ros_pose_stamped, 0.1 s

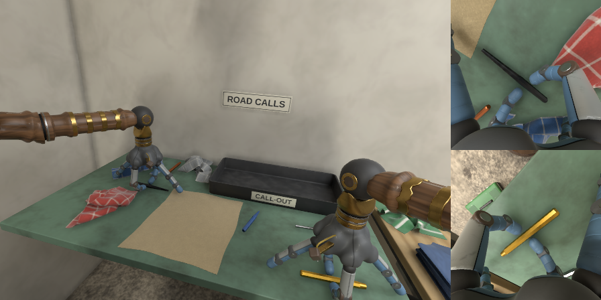R 412 -370 4, 0 0 -100, 100 6 0, 27, tips 0 -23 163, 146 0 157, 0 23 163, -146 0 157. L 642 286 4, 0 0 -100, -100 4 0, 27, tips 0 23 163, 146 0 157, 0 -23 163, -146 0 157. Base. Camera -42 -196 485, 90 22 -36, 26 -96 6
right_pose: {position: {x: 0.4123, y: -0.3695, z: 0.0038}, orientation: {x: 0.686, y: 0.728, z: -0.002, w: 0.002}}
right_gripper: {position: 0.0268}
right_thumb: {thumb_x: 0.0000, thumb_y: -0.0233, thumb_z: 0.1629}
right_index: {index_x: 0.1462, index_y: 0.0000, index_z: 0.1572}
right_middle: {middle_x: 0.0000, middle_y: 0.0231, middle_z: 0.1627}
right_ring: {ring_x: -0.1462, ring_y: 0.0000, ring_z: 0.1572}
left_pose: {position: {x: 0.6421, y: 0.2861, z: 0.0042}, orientation: {x: -0.692, y: 0.722, z: 0.000, w: 0.000}}
left_gripper: {position: 0.0266}
left_thumb: {thumb_x: 0.0000, thumb_y: 0.0231, thumb_z: 0.1633}
left_index: {index_x: 0.1462, index_y: 0.0000, index_z: 0.1571}
left_middle: {middle_x: 0.0000, middle_y: -0.0231, middle_z: 0.1626}
left_ring: {ring_x: -0.1462, ring_y: 0.0000, ring_z: 0.1571}
base: {forward: 0.0000, left: 0.0000, turn_left: 0.000}

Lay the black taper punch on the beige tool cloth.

right_pose: {position: {x: 0.4129, y: -0.3690, z: 0.0020}, orientation: {x: 0.686, y: 0.728, z: -0.002, w: 0.001}}
right_gripper: {position: 0.0272}
right_thumb: {thumb_x: 0.0000, thumb_y: -0.0233, thumb_z: 0.1630}
right_index: {index_x: 0.1455, index_y: 0.0000, index_z: 0.1570}
right_middle: {middle_x: 0.0000, middle_y: 0.0241, middle_z: 0.1628}
right_ring: {ring_x: -0.1455, ring_y: 0.0000, ring_z: 0.1570}
left_pose: {position: {x: 0.6417, y: 0.2863, z: 0.0036}, orientation: {x: -0.692, y: 0.722, z: 0.000, w: 0.001}}
left_gripper: {position: 0.0269}
left_thumb: {thumb_x: 0.0000, thumb_y: 0.0233, thumb_z: 0.1633}
left_index: {index_x: 0.1469, index_y: 0.0000, index_z: 0.1564}
left_middle: {middle_x: 0.0000, middle_y: -0.0228, middle_z: 0.1629}
left_ring: {ring_x: -0.1469, ring_y: 0.0000, ring_z: 0.1564}
base: {forward: 0.0000, left: 0.0001, turn_left: 0.000}
